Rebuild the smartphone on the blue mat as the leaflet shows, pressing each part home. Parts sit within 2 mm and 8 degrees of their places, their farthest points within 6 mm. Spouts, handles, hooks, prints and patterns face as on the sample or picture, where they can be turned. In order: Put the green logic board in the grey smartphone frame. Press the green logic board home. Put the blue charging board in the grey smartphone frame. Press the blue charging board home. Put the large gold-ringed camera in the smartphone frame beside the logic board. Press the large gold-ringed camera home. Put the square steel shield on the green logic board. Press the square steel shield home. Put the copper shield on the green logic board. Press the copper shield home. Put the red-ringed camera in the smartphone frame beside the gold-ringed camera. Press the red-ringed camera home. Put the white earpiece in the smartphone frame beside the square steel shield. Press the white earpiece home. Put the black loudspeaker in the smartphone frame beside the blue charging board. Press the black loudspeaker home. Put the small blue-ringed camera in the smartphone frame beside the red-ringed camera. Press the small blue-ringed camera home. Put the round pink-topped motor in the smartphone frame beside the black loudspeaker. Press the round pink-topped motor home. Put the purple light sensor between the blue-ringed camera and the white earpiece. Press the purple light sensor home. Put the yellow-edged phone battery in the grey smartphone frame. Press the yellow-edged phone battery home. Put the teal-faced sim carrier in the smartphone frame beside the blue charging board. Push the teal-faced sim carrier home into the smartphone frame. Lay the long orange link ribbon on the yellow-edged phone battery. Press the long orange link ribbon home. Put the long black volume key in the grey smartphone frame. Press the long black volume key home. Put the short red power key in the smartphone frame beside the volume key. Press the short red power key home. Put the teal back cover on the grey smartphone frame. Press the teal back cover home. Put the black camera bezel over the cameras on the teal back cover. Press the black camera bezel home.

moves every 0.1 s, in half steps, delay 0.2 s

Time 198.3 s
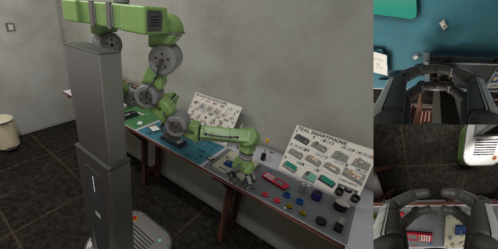C526 R572677460500600500423500564017t518483631i518517631m482517630r482483630e497610477 L478694600490599488577500436000t519506628i518495628m482495630r482506630e426616561

L409454547501484498500t500510502i500488501m500489501r500511501e456486490
L383466558504474497500t500507500m500491501
L379470562506464497500t500502500
L380476563508456498500r500501500
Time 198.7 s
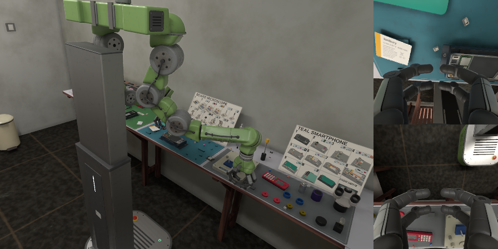C526 R572677460500600500423500564017t518483631i518517631m482517630r482483630e497611477 L466687607491599487581500442014t519516631i518486630m482486630r482515630e421615559

L382480564507452499500
L384482565509450500500
L382484564509450500500
L379484565511450501500
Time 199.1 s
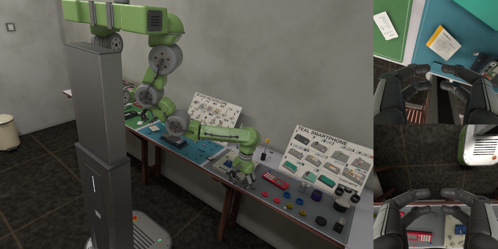C526 R572677460500600500423500564017t518483631i518517631m482517630r482483630e497610477 L442682620497599490595499469018t519517631i518483630m482483630r482517631e412614556

L379484565511450501500
L383484562511456501500
L387486560508462502500
L401488554505470503500
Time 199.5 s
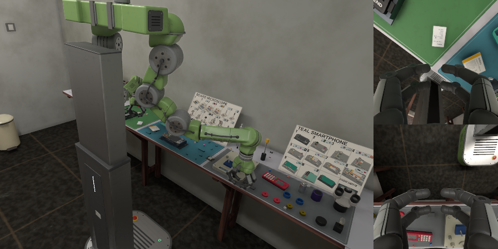C526 R572677460500600500423500564017t518483631i518517631m482517630r482483630e497610477 L418679633501600496600499504018t519517631i518483630m482483630r482517631e408614558

L417490545505478503500
L439494533504486502500
L457496522
L476496512
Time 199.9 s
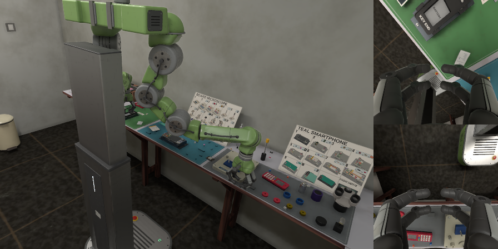C526 R572677460500600500423500564017t518483631i518517631m482517630r482483630e497610477 L399677643501600499597500523018t519517631i518483630m482483630r482517631e405613566

hold
hold
hold
hold
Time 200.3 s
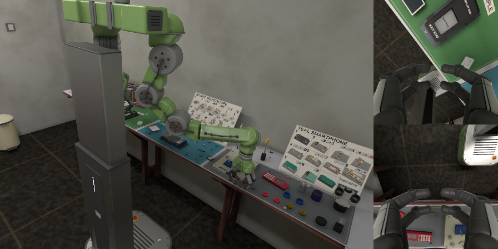C526 R572677460500600500423500564017t518483631i518517631m482517630r482483630e497610477 L395677645500600500597500524018t519517631i518483630m482483630r482517631e403612569

hold
hold
L499498497
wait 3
B502499500
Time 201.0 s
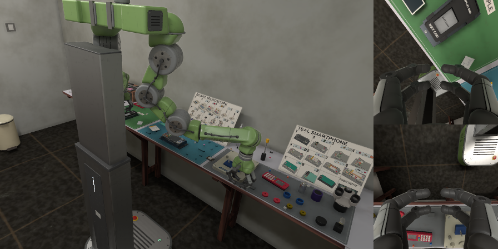C526 R572677460500600500423500564017t518483631i518517631m482517630r482483630e497610477 L395676645500600500597500524018t519517631i518483630m482483630r482517631e403612569

B510495500
L500500500 B520489500
B531484500
B540479500
L512500502 B549475500
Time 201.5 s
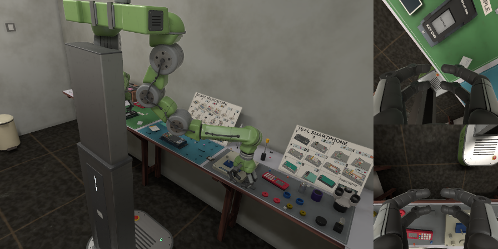C526 R574676461501600500423500564017t518483631i518517631m482517630r482483630e501610479 L398676646501600500597499524018t519517631i518483630m482483630r482517631e407612570

B554471501
B557470501
B558469500
B557470500
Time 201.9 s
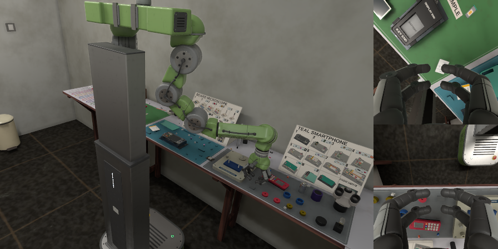C526 R595677470500600500423500563017t518483631i518517631m482517630r482483630e520610487 L419676655500600500597500524018t519517631i518483630m482483630r482517631e426612578

B553472500
B548475501
B540479500
B532484500
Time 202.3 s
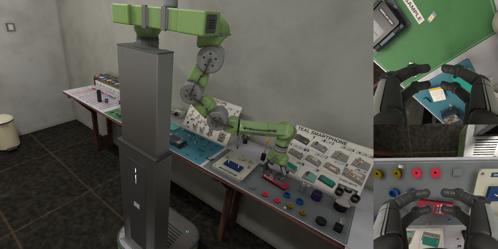C526 R620677480500600500423500563017t518483631i518517631m482517630r482483630e545610497 L443676665500600500597500525018t519517631i518483630m482483630r482517631e451612588

B521489500
B510495500
hold
hold
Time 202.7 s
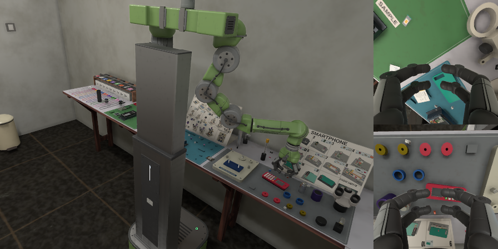C526 R635677487500600500423500563017t518483631i518517631m482517630r482483630e559610503 L458676671500600500597500525018t519517631i518483630m482483630r482517631e465612594

hold
hold
hold
hold
